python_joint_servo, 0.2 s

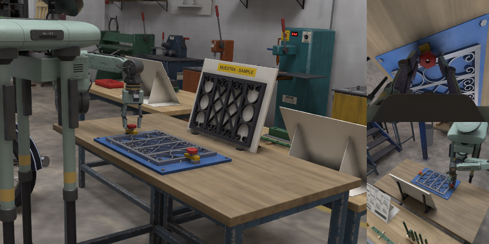R joints -67 108 73 140 -115 -87 -130, 514 -39 906, -1 0 -100, 82 -57 -1, 48. Torso joints 618. Base. Camera -885 -1420 1359, 77 60 -22, 63 -78 4
arm.servo_j([-1.170, 1.882, 1.272, 2.440, -2.001, -1.521, -2.273])
arm.gripper.move(0.048)
torso.move(0.618)
base.move(0.000, 0.000, 0.000)

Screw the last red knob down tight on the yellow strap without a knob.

arm.servo_j([-1.171, 1.882, 1.273, 2.440, -2.001, -1.520, -2.272])
